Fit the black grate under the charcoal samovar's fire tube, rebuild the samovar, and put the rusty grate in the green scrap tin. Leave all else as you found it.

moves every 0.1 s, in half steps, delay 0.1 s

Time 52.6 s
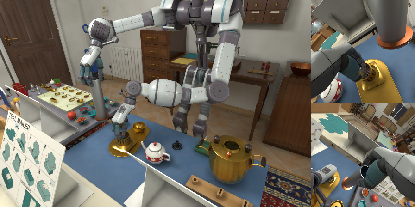C529 R419583471500600500449500414047t522525653i530592654m506593654e410540608 L447654456500600500551500586011t522456652i530426654m505424654e577610478

L500462500e498488487
L501448502e495484484
L500440500t500492498i500505499m501504499e494484485
L506444501t500490497i500506498e497488485
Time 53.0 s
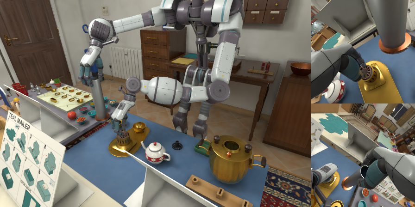C529 R419583471500600500449500414047t522525653i530592654m506593654e410539608 L447647456500600500551500586011t522456652i529426654m505424654e577608476

L526456505t501489497i500508498m501505499
L551470512t501488496m500506498
L579488519t501488496i500508498
L597502523t501488496m500507497
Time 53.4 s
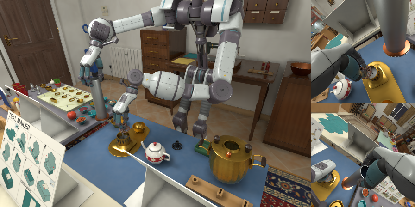C529 R418583471500600500449500414047t522525653i530592654m506593654e410540608 L452638457500600500551500586009t522455652i530427654m506424655e581607474

L603518526e599518499
L603526526e600514501
L601534525e601512505
L599540527e602510510
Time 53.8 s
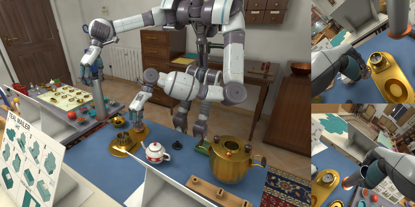C529 R419583471500600500449500414047t522525653i530592654m506593654e410539608 L473641462499600499551501586008t522454652i530429654m505424654e600611474

L597544523
L594550523
L588558522
L577564520e585498517
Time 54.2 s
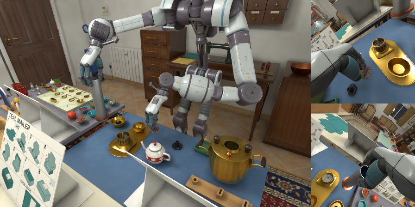C529 R419583471500600500449500414047t522525653i530592654m506593654e410539608 L493650467499600500551500586008t522454652i530429654m505424654e622613477

L557562513e562496514
L536554508e539498513
L518544504
L507538502
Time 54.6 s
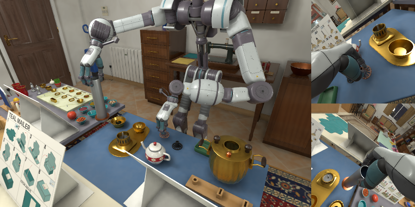C529 R419583471500600500449500414047t522525653i530592654m506593654e410539608 L505662470500600500551500586008t522454652i530429654m505424654e635613480

L501524502
L500510500t500488496m501508497
hold
hold
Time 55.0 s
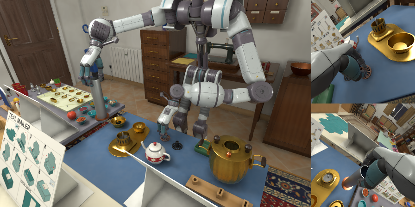C529 R419583471500600500449500414047t522525653i530592654m506593654e410539608 L506668471500600500551500586008t522455652i530429654m505424654e636613482

hold
hold
Lt500491498i499504499m501506498
Lt500497499i500501499m500502499
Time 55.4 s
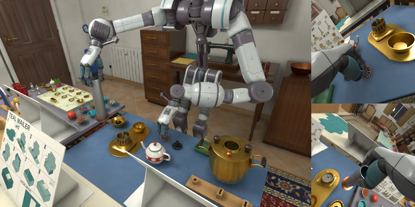C529 R419583471500600500449500414047t522525653i530592654m506593654e410539608 L506668471500600500551500586008t522455652i530429653m506424654e636613482

Lt500500499i500499500m500499500
L500498500t500500499
L500496500t500501500i500499500m500499500
L500494500t500499500
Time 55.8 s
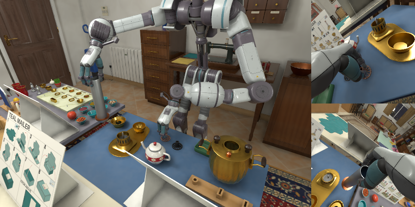C529 R419583471500600500449500414047t522525653i530592654m506593654e410539608 L506668471500600500551500586011t522457652i530428654m506423655e636613482

L500490500t500502500i500497500m500498500
L501482502t500507500i500493500m500494499
L501466502t500513501i500490501m500491500
L505452496t499510501i500491501m500494500
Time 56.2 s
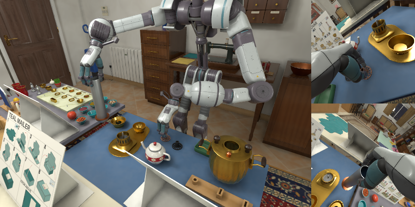C529 R419583471500600500449500414047t522525653i530592654m506593654e410539608 L506665471500600500551500586020t522461652i530423653m505418654e636613482

L519452479e515478474
L535460460m500501500e535466467
L552470442e555456467
L563476434e566450471
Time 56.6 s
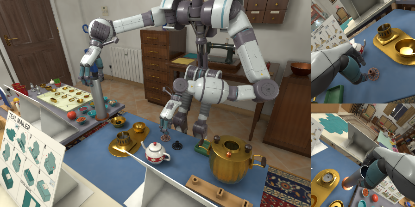C529 R419583472500600500449500414047t522525653i530592654m506593654e410540608 L511656465500600500551500586033t521469653i530416654m505415654e640609477

L565486433e567450476
L555498443e559456482
L536512461
L519522481
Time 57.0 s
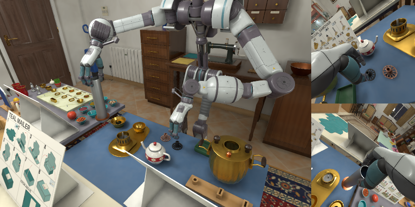C529 R419583471500600500449500414047t522525653i530592654m506593654e410539608 L523654452500600500551500586033t521469653i530416654m505415654e653599472

L506522495
L502512499
hold
hold
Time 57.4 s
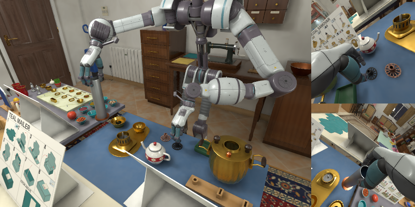C529 R419583471500600500449500414047t522525653i530592654m506593654e410539608 L524658451500600500551500586033t521469653i530416654m505415654e655598472

hold
L497500502
L491504504
L486514505
L488524507
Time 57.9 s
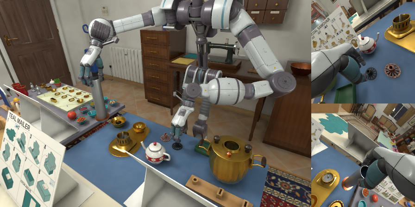C529 R419583471500600500449500414047t522525653i530592654m506593654e410539608 L524658451500600500551500586033t521469653i530416654m505415654e654599473

L494532505
L498534501
L500532500
L503528500t500498500i499501500m500502500
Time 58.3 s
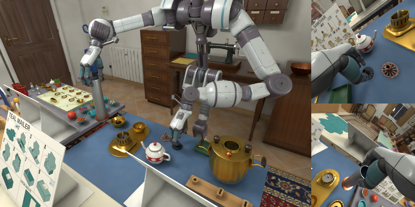C529 R419583471500600500449500414047t522525653i530592654m506593654e410539608 L522664452500600501551499586033t521469653i530416654m505415654e652602475

L503520500t500495500i499504500m500505500
L501510502t500495500
L500504500t500496500i500505500m500504500
Lt500499500i500501500m500501500
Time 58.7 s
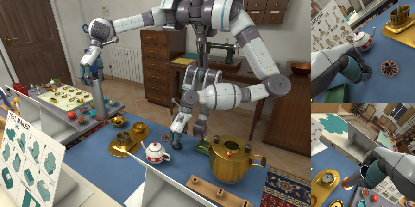C529 R419583471500600500449500414047t522525653i530592654m506593654e410539608 L522669452500600500551500586026t521465653i529419654m505419654e652603476

Lt500494498i500504499m500502499
Lt500498500i500502500m500503500
Lt500497500i500504500m500504500
Lt500499501m500504501
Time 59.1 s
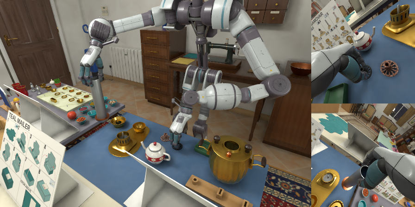C529 R419583471500600500449500414047t522525653i530592654m506593654e410539608 L522669452500600500551500586018t522461652i529423654m505422654e652603476

Lt500497500i500504500m500504500
Lt500499500i501500500m501500500
Lt500495499i500502499m500501499
Lt501489497i500506498m500502499
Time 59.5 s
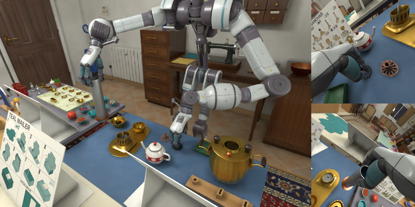C529 R419583471500600500449500414047t522525653i530592654m506593654e410539608 L522669452500600500551500586014t522460653i530425654m506425655e652603476

Lt501486495i499509497m500505498
Lt501488496
Lt501488496i500509497m501506497
hold
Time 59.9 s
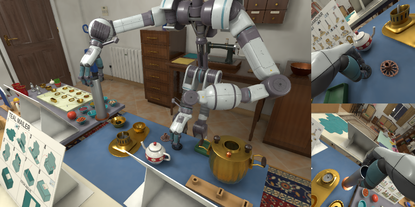C529 R419583471500600500449500414047t522525653i530592654m506593654e410539608 L522669452500600500551500586010t522457652i529427654m506426654e652603476

Lm500506498
hold
hold
L500492500
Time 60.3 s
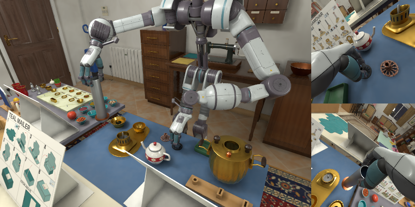C529 R419583471500600500449500414047t522525653i530592654m506593654e410539608 L522669452500600500551500586009t522457652i530428653m505427654e652603476

L498482501
L490468507e493494488
L478456514
L457446519
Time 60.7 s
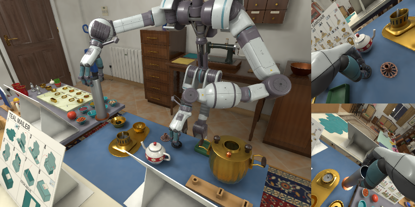C529 R419583471500600500449500414047t522525653i530592654m506593654e410539608 L521665453500600500551500586009t522457652i530428653m505427654e652603475

L435440523
L421438524
L414438518e408518486
L411440513e401514483
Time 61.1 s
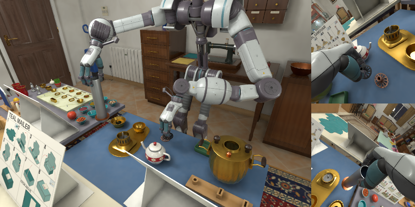C529 R419583471500600500449500414047t522525653i530592654m506593654e410539607 L507652457500600500551500586009t522457652i530428653m505427654e640606474

L407444509e396512487
L405454505e392510492
L401458501e391504493
L398466500e392500498
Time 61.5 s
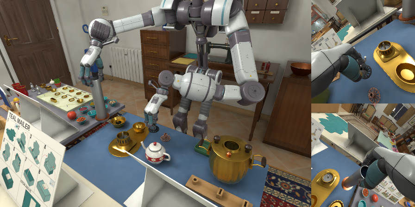C529 R419583471500600500449500414047t522525653i530592654m506593654e410539607 L488642458500600500551500586009t522457652i530428653m505427654e618609471

L397476499e394498501
L395482495t499488497e395494503
L396490494e400490506
L399498495e405488510
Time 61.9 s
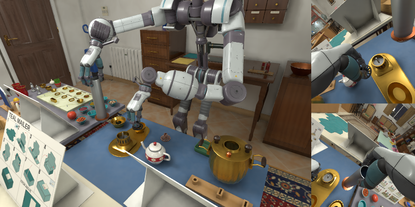C529 R419583471500600500449500414047t522525653i530592654m506593654e410539607 L466637458501600500551499586009t522457652i530428653m505427654e595608471

L408504493e415488513
L432514495e439492512
L458520496
L480518497
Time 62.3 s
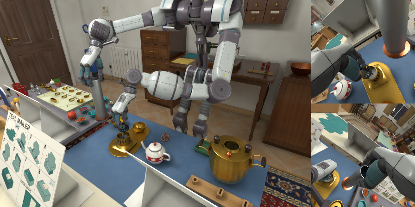C529 R418583471500600500449500414047t522525653i530592654m506593654e410540607 L449639457501600500551499586009t521457653i530428653m505427654e577606473

L494510499
L503504500
hold
hold
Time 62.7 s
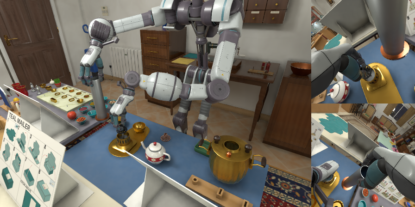C529 R419583471500600500449500414047t522525653i530592654m506593654e410539608 L447641456500600500551500586009t521457653i530428653m505427654e576606474

hold
hold
hold
L500500500
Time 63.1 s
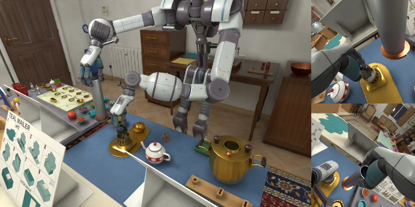C529 R419583471500600500449500414047t522525653i530592654m506593654e410539608 L447641456500600500551500586009t521457653i530428653m505427654e576606474

L502506499
L502510499
L503512500
L500510500
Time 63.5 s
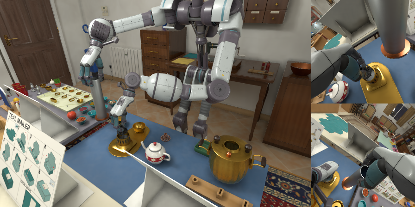C529 R419583471500600500449500414047t522525653i530592654m506593654e410539608 L447643456500600500551500586009t521457653i530428653m505427654e576606475

L501510502
L501510502
L501512502
L500512500
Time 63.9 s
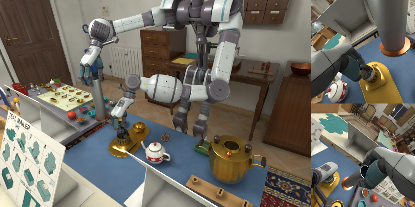C529 R419583471500600500449500414047t522525653i530592654m506593654e410539608 L447645456500600500551500586009t521457653i530428653m505427654e576607475

L500510500
L500510500
L501510502
L501512502
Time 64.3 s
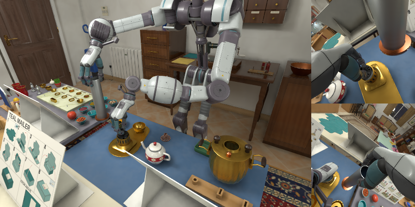C529 R419583471500600500449500414047t522525653i530592654m506593654e410539608 L447648456500600500551500586009t521457653i530428653m505427654e577608476

L501510502
L502510499
L500510500
Rt502527493i500482496m500489496 L500510500
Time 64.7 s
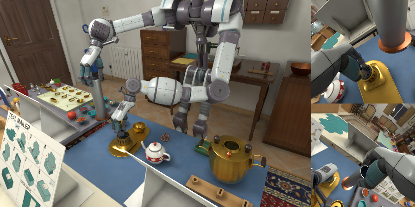C529 R419583471500600500449500414047t522525653i530592654m506593654e410539608 L447650456500600500551500586009t521457653i530428653m505427654e577608477

L500510500
L500510500
L501510502
L501510502
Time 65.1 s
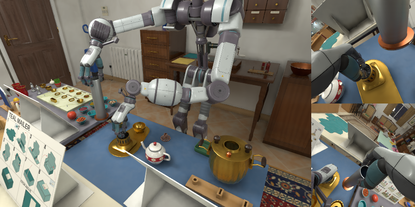C529 R419583471500600500449500414047t522525653i530591654m505593654e410539608 L447653456500600500551500586009t521457653i530428653m505427654e577609477

L502510499
L500508500e502498496
L500506500
hold
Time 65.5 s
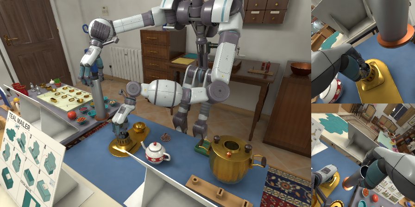C529 R419583471500600500449500414046t522525653i530591654m505593654e410539608 L447655456500600500551500586009t521457653i530428653m505427654e577609478

hold
L500500500
hold
hold
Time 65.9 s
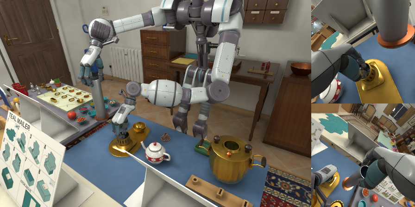C529 R419583471500600500449500414046t522525653i530591654m505593654e410540608 L447655456500600500551500586009t521457653i530428653m505427654e577609477

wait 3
L501500502t500493498i499504499m501504498
L501498502t500499500i500501500m500501500
Lt500501500i500499500m500499500
L500496500
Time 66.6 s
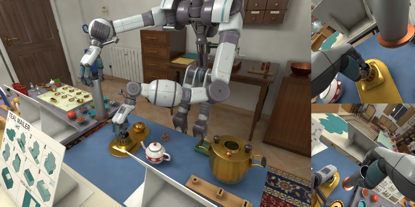C529 R419583471500600500449500414046t522525653i530591654m505593654e410540608 L447654456500600500551500586011t521458653i530427654m505426654e577609477

R506496498 L500488500t500501500i500499500m500499500
R511496495 L502478499m500499500
R523496488 L509456496t500504500i500496500m500496500
R533498481 L520438490t500507500i500493500m500493500
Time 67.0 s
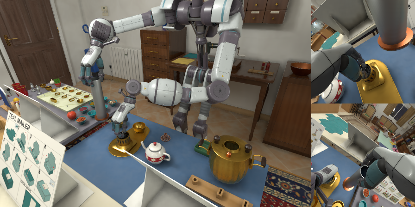C529 R420583471500600500449500414046t522525653i530591654m505593654e410540607 L447652456500600500551500586014t521459653i530426654m505424655e577609477

R547498473 L541432478502498503500t500506500i500493501m500495500
R557498466 L565438467506496505500i500496501m501497500e560490466
R568498460 L582444460506496505500e577488463
R574498456 L587442456506496505500t500501500i499499500e581486465
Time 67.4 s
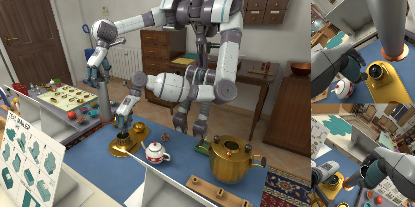C529 R430584465500600500449500414046t522525653i530591654m505593654e411542600 L457638451497600502550500587027t521466653i530419655m506418655e585607472

R572498460 L588446455506496505500t500505500i499495500m500496500
R566502464e513506443 L591450455506496505500t500508500i500492500m500492500
R553508471e511506455 L591452455506496505500t500510500i500490500m500490500
R541516478e512510466 L590452454506496505500t500511500i500489500m500489500
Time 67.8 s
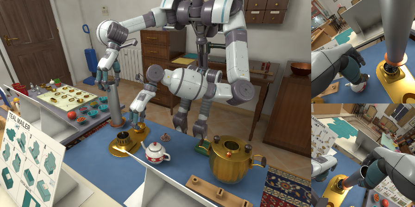C529 R444584456500600500449500414046t522525653i531591654m505593654e414543587 L475627442492600505547499588039t521471653i530413655m506412655e602605466

R525530487e509516481 L593454454508496504500t500511500i500489500m500489500
R512540493e507520492 L593454454506496505500t500511500i500489500m500489500
R503542498e504520499 L593460454508494507500t500511500i500489500m500489500
R500532500e504516502 L593460454508494507500
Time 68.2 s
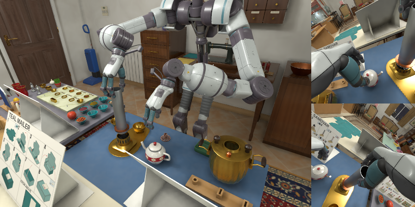C529 R449592453500600500449500414046t522525653i531591654m505593654e416547582 L494618433488599510545497589066t521485653i530398655m506398655e621600462

R500518503e502508503 L593462454508496507500
R501510502e501504502 L590466457508496507500
L574472463506496505500
L554480473505496504500
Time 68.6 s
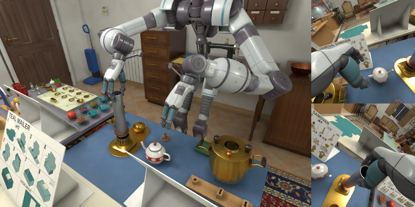C529 R449596453500600500449500414046t522525653i531591654m505593654e416549583 L513610423482597514542495591077t521491653i530393655m506393655e640593461

L531488485
L515496494
hold
hold
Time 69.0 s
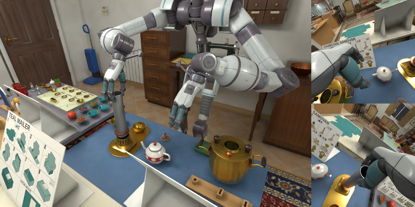C529 R449596453500600500449500414046t522525653i531591654m505593654e416549583 L519609420481597516541494591077t521491653i530393655m506393655e648590461

L500498500
hold
hold
R504500499
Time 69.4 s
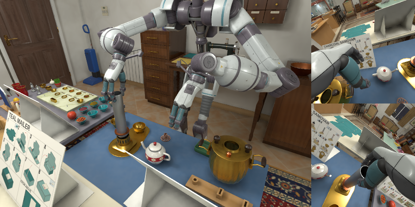C529 R449596453500600500449500414046t522525653i531591654m505593654e416549583 L519608420481597515541493591077t521491653i530393655m506393655e648590461

R506504498
R506506498
R502508499
R501508502
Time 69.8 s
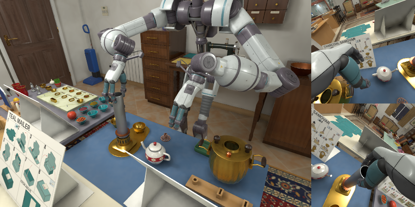C529 R450598453500600500449500414046t522525653i531591654m505593654e416550582 L519608420481597516541493591077t521491653i530393655m506393655e648590461

R501510502
R501508502
R500508500
R500508500
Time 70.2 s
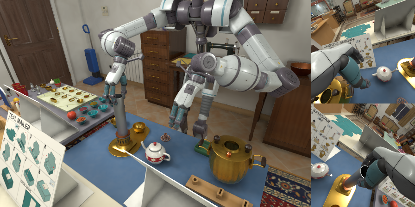C529 R450600453500600500449500414046t522525653i531591654m505593654e417551583 L519608420481597515541493591077t521491653i530393655m506393655e648590461

R500506500
R501504502
R501502502
hold
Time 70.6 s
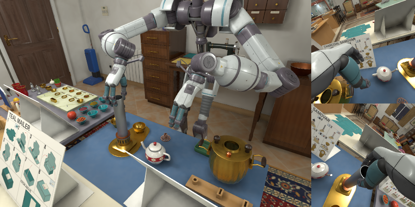C529 R450602453500600500449500414046t522525653i531591654m505593654e417552583 L519608420481597515541493591077t521491653i530393655m506393655e648590461

R500496500
hold
hold
Ri498482496m502489497
